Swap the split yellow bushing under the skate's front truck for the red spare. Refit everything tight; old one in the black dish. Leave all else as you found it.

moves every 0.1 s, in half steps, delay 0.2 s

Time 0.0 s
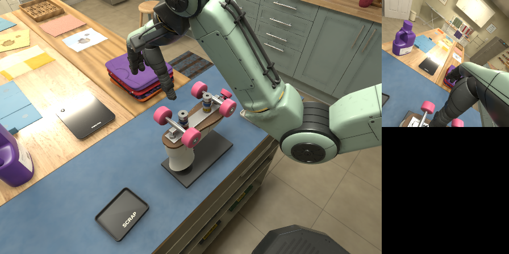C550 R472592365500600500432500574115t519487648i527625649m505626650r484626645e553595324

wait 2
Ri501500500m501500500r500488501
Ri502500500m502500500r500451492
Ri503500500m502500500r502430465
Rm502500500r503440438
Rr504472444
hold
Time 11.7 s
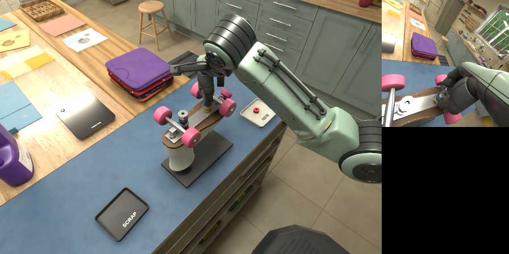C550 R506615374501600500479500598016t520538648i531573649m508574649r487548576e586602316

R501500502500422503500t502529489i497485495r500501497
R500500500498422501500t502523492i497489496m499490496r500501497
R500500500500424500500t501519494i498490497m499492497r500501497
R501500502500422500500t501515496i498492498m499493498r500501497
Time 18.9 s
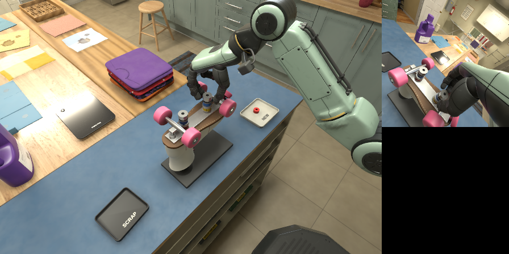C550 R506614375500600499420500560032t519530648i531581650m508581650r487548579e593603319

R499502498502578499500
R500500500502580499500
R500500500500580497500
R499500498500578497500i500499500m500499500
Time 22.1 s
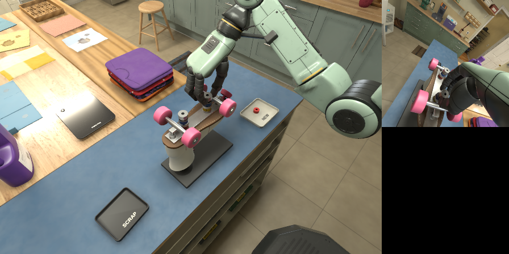C550 R506614375500600500420500440018t519537648i531574649m507573649r486552567e581592340

R502498499499508498500t500501500i500501500m500502500
R502498499499528498500t500499500i500502500m500502500
R502500499500550500500t500496500i500505500m500505500r500499501
R502500499500568500500t500495500i500505500m501506500r500498506
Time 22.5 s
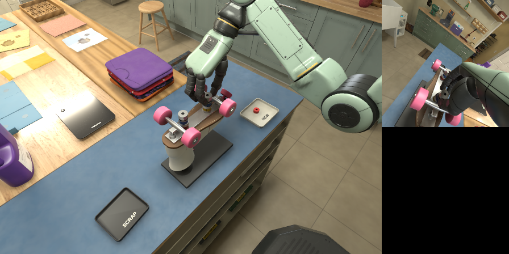C550 R506614375500600500417500444021t519535648i531575649m507575649r486552567e582593340

R502500499500578500500i500504501m501505501
R500500500501580502500t501499501r500499506
R499500498503580500500r500499506
R499500498502580499500i500501499r500499506
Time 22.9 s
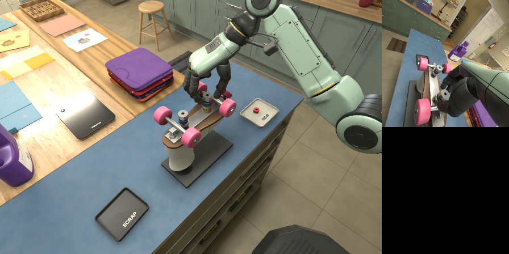C550 R507614375500600499400500497032t519530648i531581650m508581649r487550573e590600329

R500500500500578500500i500501500
R500500500501578502500
R500500500503578500500r500500501
R499500498502576499500
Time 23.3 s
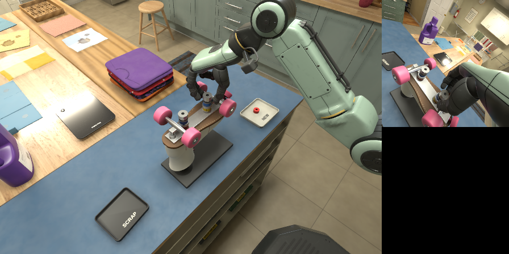C550 R506614375500600499412500548032t520531649i531582650m508581650r487549579e593603322

R499500498502576499500
R498500501502578499500
R497500500500580497500
R499502498500580497500
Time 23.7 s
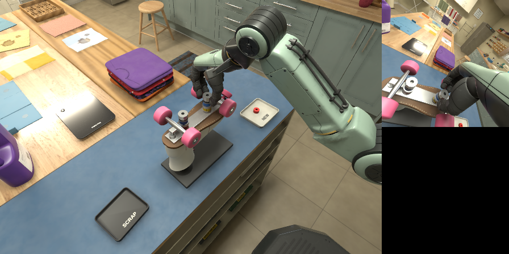C550 R507614375499600500455500589032t520531649i531582650m508581650r487549580e590603316

R500500500502572499500t500505499i500496499m500497500
R500498500502556499500t500506499i500494499m500495500
R499498498499538498500t500506500i500494500
Rt500499500m500495500
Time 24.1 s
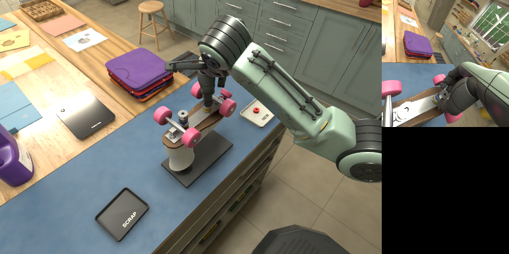C550 R506614375499600501514500599025t520534649i531579650m508579650r487549580e577598316

R500500500499496498500t500502500i499500500m500499500
R500500500502476499500t501515495i499495498m499494497r500500498
R500500500500454500500t503527491i498489496m499489495r500500496
R501500502500436500500m499489495
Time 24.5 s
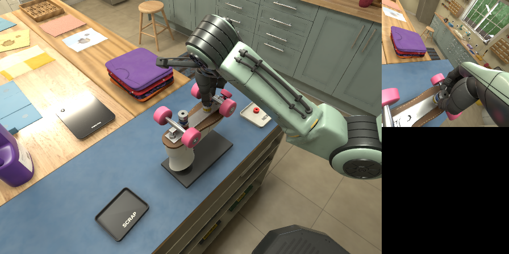C550 R506614375500600500517500599021t519535649i530576650m508575650r487549580e576597317

R503498503500424500500t503529488i498487495m500486494r500500496
R501498502500420500500t503533486i498486495m500485493r500500497
R500498503500420503500i498485494r500500497
R500498503500420503500t502531487i498486495r500501497
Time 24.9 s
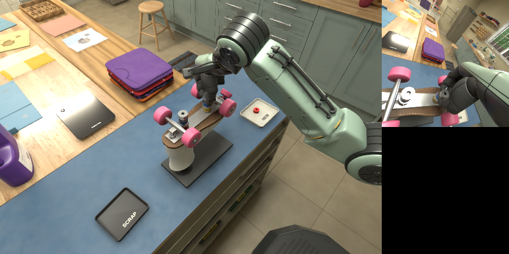C550 R506614374501600500460501592016t521539648i530574649m508574649r487549574e588602316

R500498503501422502500t502528489i498488496m499487494r500501497
R498498501500424500500t501525490i498489496m499488495r500501497
R498498501498422501500t501522492i498491497m499490496r500501497
R498500501498420501500t501519493i498492497m500491496
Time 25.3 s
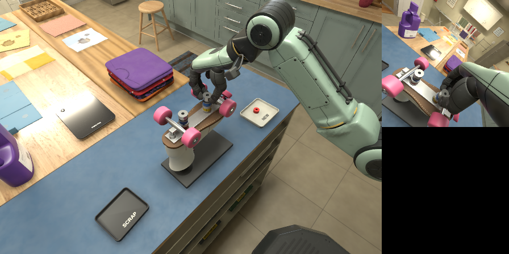C550 R507614374501600500415501553016t520539648i531574649m508574649r487550570e593603319

R498500501498420501500r500501498
R498498501498420501500r500501499
R498500501500420500500t501522492i499490497m499490496
R497500500500420500500t502527490i499488496m499488495
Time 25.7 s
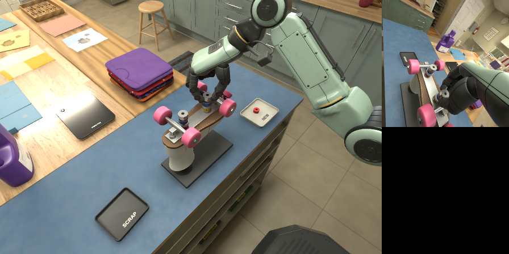C550 R507614375500600500400500495016t520539647i530574649m508574649r487551568e590600329

R497498500497424500500t501518494i499492498m500492497
R497498500497440500500t500504499i499499500m501499500
R499498498499458498500t500499500i499501500m501501500
R499498498500480500500i499501500m500501500
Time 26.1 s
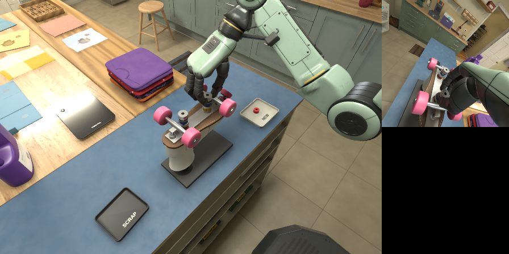C550 R506614375499600500418500443017t520538648i531574649m508574649r487551568e582593339

R499500498500494500500t500500499i500501500m500501500
Rt500500499i500502500m500502500
Rt500498500i500504500m500504500
R500500500i500503500m500504500
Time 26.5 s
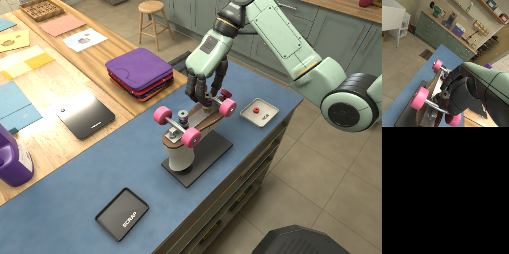C550 R506614375500600500424500435021t520535648i530576649m508576649r487551568e580591341

R500500500500506500500t500498500i500501500
R500500500500522500500t500498500r500499501
R502500499500540500500i500501500m500501500r500498506
R502500499500560500500t499498501i501503501r500497508
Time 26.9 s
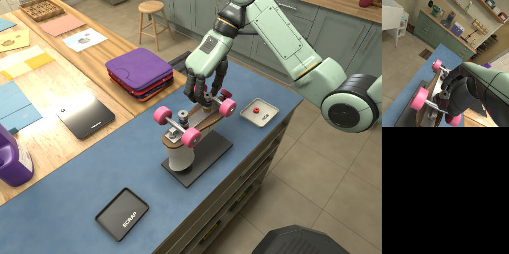C550 R506614375500600500419500442027t520533648i530578649m508580649r487551568e582593340

R502500499500574500500m500501501r500498508
R502500499500578500500m500501501r500499506
R499500498500580500500i500501500r500500504
R499500498500580500500
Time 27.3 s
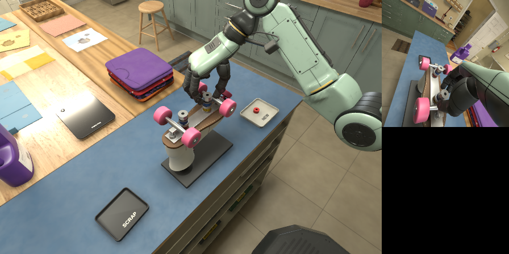C550 R506614375500600500400500491031t519531649i531581650m508581650r487548577e589599330

R500500500502580499500
R500500500503578500500
R499500498503576500500
R499500498502576499500
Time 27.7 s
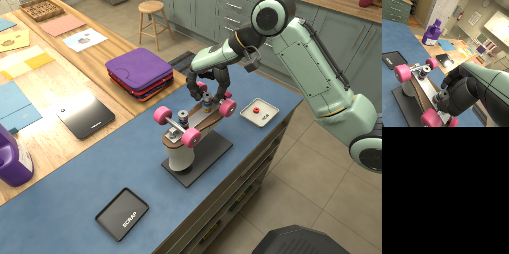C550 R506614375500600499413500550031t519531649i531581650m508581650r487548579e593603320

R499500498502576499500
R499502498502578499500
R500502500502580499500
R500500500499580498500
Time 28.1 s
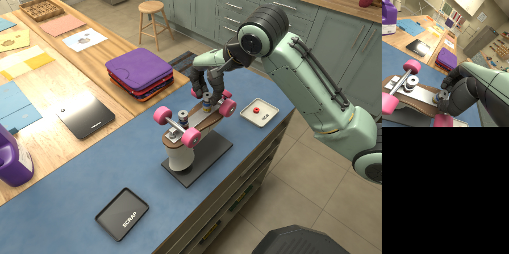C550 R507614375499600500450500586031t519531649i531581650m508581650r487548579e591603317

R499500498499576498500t500502500i500499500m500498500
R499500498500562497500t500505500i500495500m500495500
R499500498500546497500m500495500
R500500500500524497500t500504500i500495500m500495500
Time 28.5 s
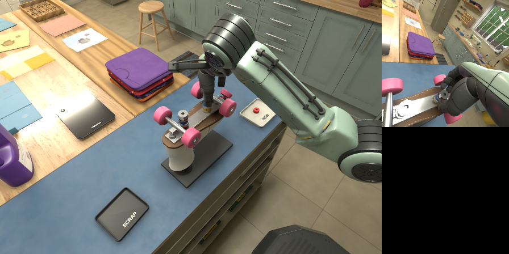C550 R507614375499600500506500600030t519532649i531581650m508580650r487548579e581600316

R500498500499504498500t501500500i500501500m500499500
R500498500499482498500t501511497i499496499m500495498r500500499
R500500500500464500500t503525492i498490497m499490495r500500497
R500502500500444500500t504536485i498483494m499484492r500500496
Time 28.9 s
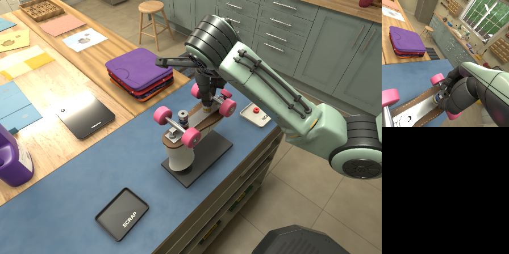C550 R506614375500600500516500599021t520536648i531577650m508575650r487548579e576598317

R501500502500428500500
R501498502500420500500t503534486i498484494m500484493r500500497
R500498503501418502500t503532487r500500497
R500500503500420503500t502530488i497486495m500486494r500500497
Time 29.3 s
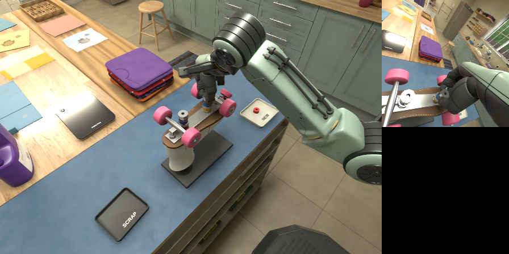C550 R506614374501600500466501594015t521540648i531574649m508573648r487548575e586602316

R500500503498424501500t502526490i498489496m499489495r500501497
R498500501500424500500t501520493i498491497m499491497r500501497
R498500501498422501500t500517495i499493498m500493498r500501497
R498500501498420501500t500516495r500501497
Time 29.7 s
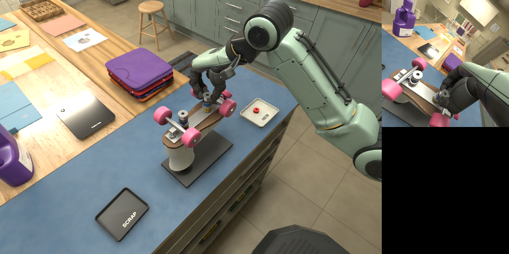C550 R507614374501600500419501558015t520539648i531574649m507573649r487549571e592603319

R498500501498420501500t500515495i499494498r500501498
R498500501498420501500t500514496m500494498r500502498
R498500501498418501500t500515495m500493497
R500500500500418500500t501518495i498493498m500492497
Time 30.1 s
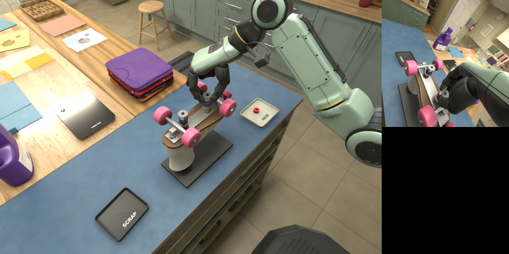C550 R507614375500600500400500501016t520538648i531574649m508574649r487551568e590600328

R500500500499420498500t501516495m500493497
R499500498497434500500t500506498i500497499m500497499
R499500498497452500500t500499500i501500500m500501500
R499500498500472500500i500501500
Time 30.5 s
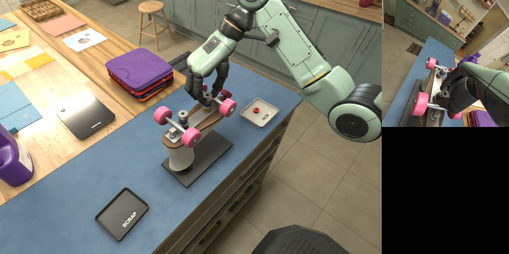C550 R506614375500600500416500446017t520538648i530574649m508573649r487552567e583594339

Rt500499500m500501500
R502500499499512498500i500502500m500501500
R500500500499532498500t500499500i500503500m500503500
R500500500500554500500t500496500i500505500m500507500r500499503
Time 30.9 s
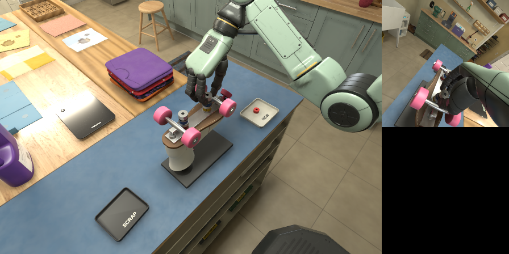C550 R506614375500600500421500439021t520535648i531575649m508575649r487552567e581592341

R502500499501572502500t500495500r500497507
R502500499501578502500i500503500m500504500r500497508
R500498497500580500500r500498508
R499500498500580500500i500501500r500500505
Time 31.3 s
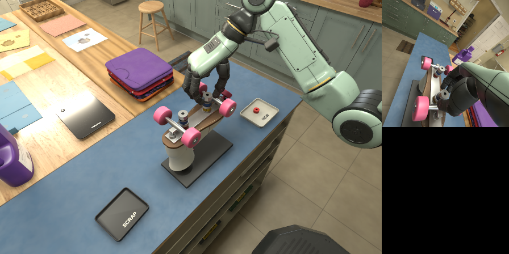C550 R506614375500600500401500484031t520531648i531580649m508582649r487549573e588599331

R498500501503580500500i500501501r500500504
R500500500503580500500
R500500500500578500500
R500500500500576500500
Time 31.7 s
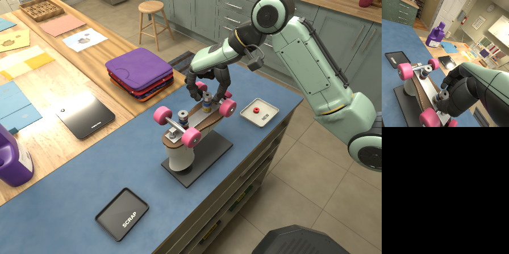C550 R506614375500600500410500544032t520530648i531582650m508582649r487548579e593603321

R500498500502576499500
R499500498502578499500
R497500500502580499500
R497500500502580499500
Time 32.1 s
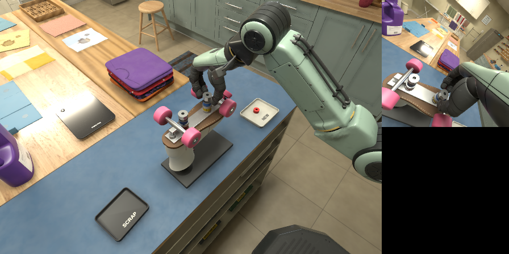C550 R507614375500600499444501583032t520530648i531581650m508582649r487548580e591603317

R500500500502580499500i500499500
R500498500502570499500t500503501i500495500m500497501
R499498498500554497500t500504501i500494500m500496501
R500500500500532497500t500504500i500494500m500495500
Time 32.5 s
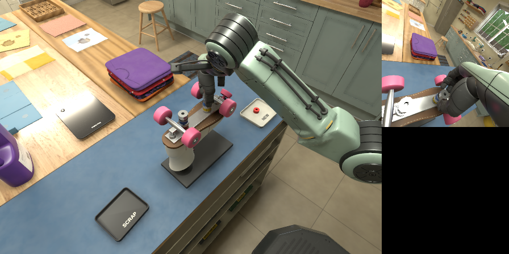C550 R506614375499600500502500600032t520530648i531581650m508582649r487548580e582600316

Rt500506500m500494500
R502500499500502500500t500507498i499496499m500496499
Rt501520494i498491497m500492496r500500497
Rt503532488i498484494m499487493r500500496
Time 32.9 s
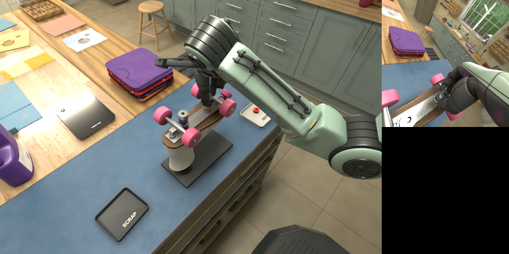C550 R506614375500600500522500598020t520535649i531575650m508575650r487548580e575597317

R500498500499488498500t502527490i498486495m500490495
R501498502499472498500i498486495r500500496
R503498503500452500500t502523492m500491497
R501498502501432502500t502519494i498489497m500493498r500500497
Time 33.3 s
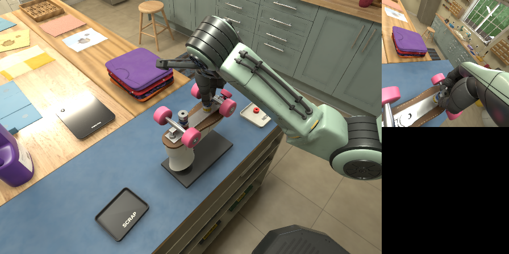C550 R506614374501600500512500599015t520539648i531573650m508573648r487548575e577598316

R500498503498422501500r500501497
R500498503498420501500t501517495i498491497m500494498r500501497
R500500503501420502500t501513496i498492497m500496498r500501497
R500498500501422502500t500511497i499494498m500498499r500501497
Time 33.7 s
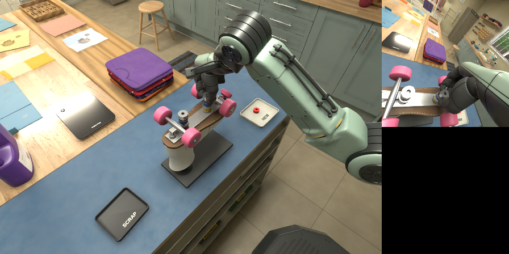C550 R506614375501600499457501590016t520538648i531573650m508573649r487549571e588602316

R500498500498424501500t500508498i499496499m500499500
R498500501498422501500t500508498i499494499r500501498
R500500500498422501500t501510497i499493498m500497499r500502499
R500500500498422501500i499494498
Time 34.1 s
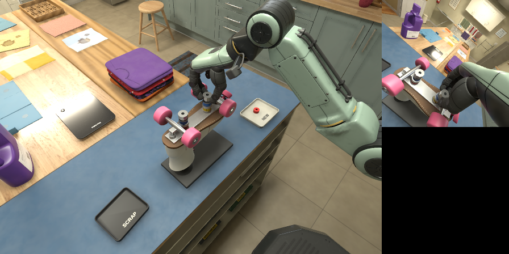C550 R506614375501600500413500550017t520537648i531574650m508573649r487550568e593603320

R500500500498420501500t501508498m500498499
R500500500500420500500t501509498
R500500500500420500500t501511497i499493498m500497499
R500500500499420498500t501513497
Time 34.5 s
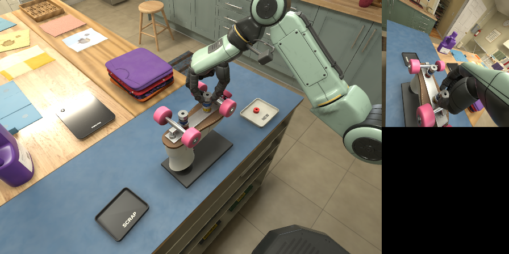C550 R506614375500600501400500491017t520537648i531573650m508573649r487552567e589599330

R500500500499428498500t500507498i499496499m500498499
R500498500498444501500t500501500i499500500m500499500
R500498500498464501500t500499500i500501500m500501500
Rt500499500
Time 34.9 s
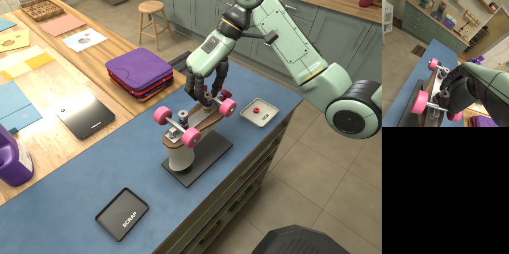C550 R506614375500600500419500441018t520537648i531574650m508573649r487552567e582593340

R500500497502506499500t500499500i500501500m500502500
R502500499502524499500t500499500i500501500m500502500
R500500500500544500500t500496500i500505500m500505500
R500500500500564500500t500495500i500506500m500506501r500498505
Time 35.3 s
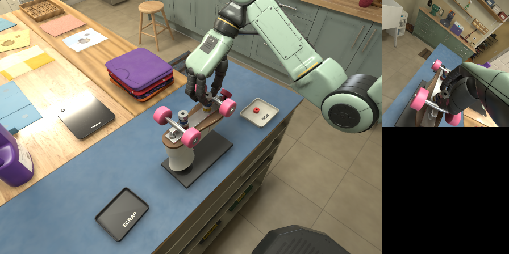C550 R506614375500600500418500442021t520535649i531575650m508575649r487552567e582593340

R502498499500576500500r500497508
R502500499500580500500r500497508
R499500498501580502500r500499506
R499500498501580502500t499500500r500500504
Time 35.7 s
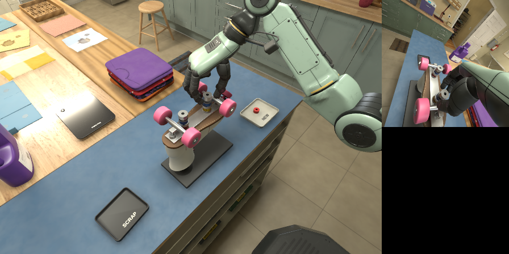C550 R507614375501600499400501494032t520530649i531581650m508581650r487549575e589599330

R499500498500580500500r500500503
R500500500502578499500
R500500500503576500500
R499500498502576499500r500500501
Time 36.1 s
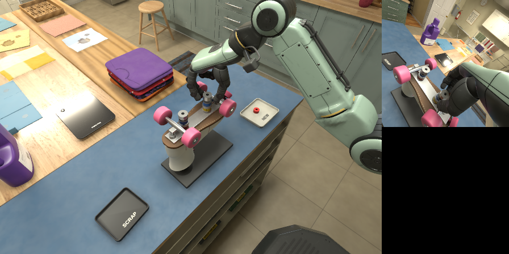C550 R506614375500600499411500546032t519530649i531581650m508581650r487549579e592602322

R499500498502578499500
R498500501502578499500
R498500501502580499500
R499500498502580499500
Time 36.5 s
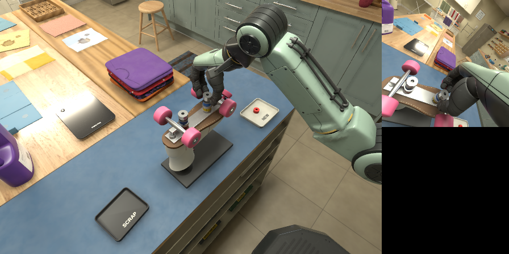C550 R507614375499600500459500591032t519530649i531581650m508581650r487549580e588602316

R499500498500574497500t500503500i499497500m500497500
R499500498499560498500t500505500i499494500m500495500
R499500498499542498500t500505500m500495500
R500500500500520497500t500505500i500495500m500495500
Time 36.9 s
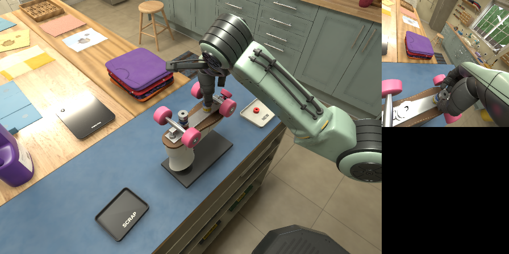C550 R506614375499600500513500599027t519533649i531579650m508579650r487549580e577598316

R500498500502500499500t500502499i500498499m500498499
R502498499500478500500t502519494i499490497m500492496r500500498
R500500500500460500500t504533487i498484494m499486493r500500496
R501500502500440500500t504533486i498483494m499485493
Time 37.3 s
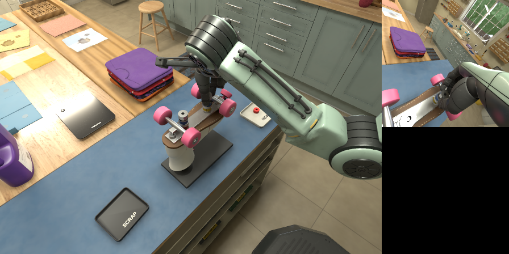C550 R506614375500600500515500599018t519537648i530574650m508574649r487549580e577598316

R501498502500424500500t503532487r500500496
R501498502500420500500t503530489m500487495r500500497
R501498504500420500500t502527490i497486495m500488495r500500497
R500498503498422501500t501524492i497488496m501490496r500501497
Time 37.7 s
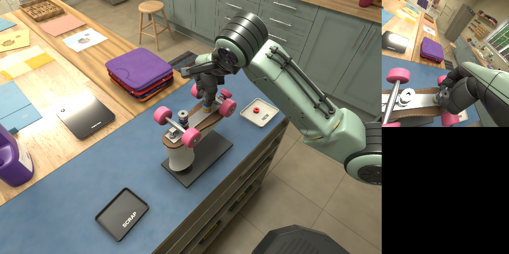C550 R506614374501600500463500593014t520539648i531573649m507573648r487549574e587602316

R501500502498422501500t500518494i498491497m501493497r500501497
R501500502500422503500t500514496i498494498m501496498r500501497
R498500501500422503500t499509498i499496499m500497499r500501497
R498500501500422500500t499508498m500497499r500501497
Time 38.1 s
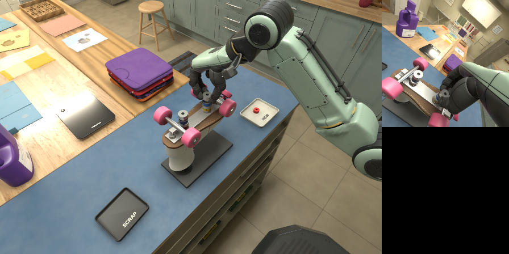C550 R506614375500600500417500555016t520538648i531573649m508573649r487550571e593603319

R498500501500420500500t499511497i499494499m500496499
R498500501498420501500t500512496i499494498m500495498r500501499
R500500500497420500500
R500500500499420498500t500511497m500496498
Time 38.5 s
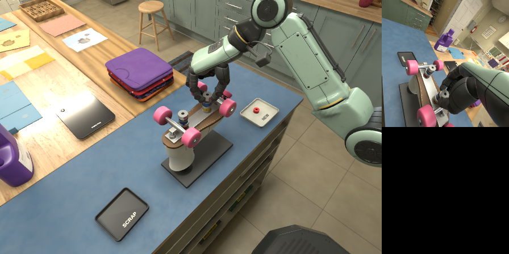C550 R506614375500600501400500505017t520538648i531573650m508573649r487551568e591601326

R500500500499422498500t500508498i499496499m500497499
R500500500497436500500t500503500i500499500m500499500
R500500500498454501500t500499500i500501500m500501500
R500500500500476500500
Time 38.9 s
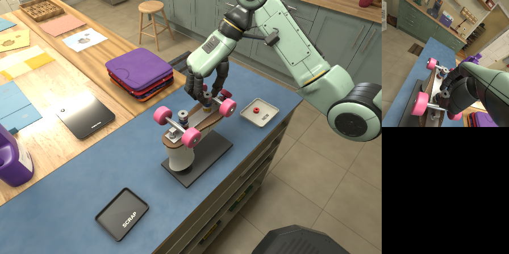C550 R506614375500600500417500444017t520537648i531573650m508573649r487551568e582593339

Ri500501500m500501500
Rt500499500i500501500m500501500
Rt500497500i500503500m500504500
Rt500494500i500506500m500507500r500499503
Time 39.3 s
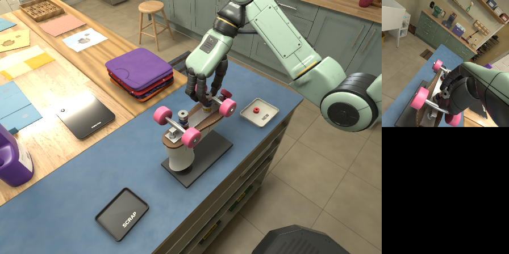C550 R506614375500600500423500436020t520535648i531575650m508575649r487551568e580591341

Ri500506500m500507500r500498507
Rt500498500m500504501r500497508
R500500500500502500500r500498508
R500500500500518500500
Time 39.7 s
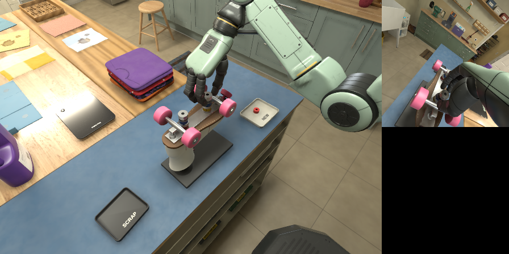C550 R506614375500600500423500436032t520530648i531580650m508582649r487550572e580591341

R500500500500536500500r500500503
R502500499500556500500
R502500499500572500500r500500501
R502500499500578500500
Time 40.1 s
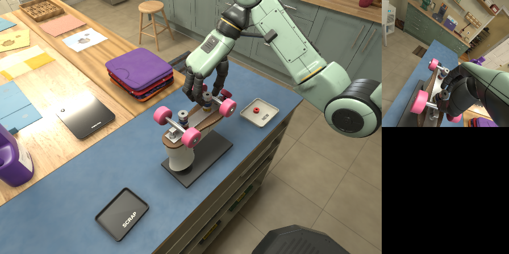C550 R506614375500600500409500458032t520531648i531581650m508582650r487548579e585595337

R499500498500580500500
R499500498501580502500
R499500498503580500500
R500500500502578499500
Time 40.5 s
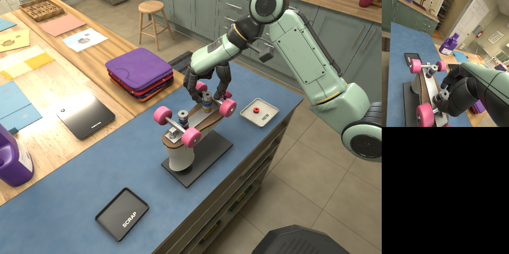C550 R506614375500600499402500518032t520531648i531581650m508582650r487548580e591601325

R500498500502578499500
R499500498502576499500
R499500498502576499500
R499502498502578499500
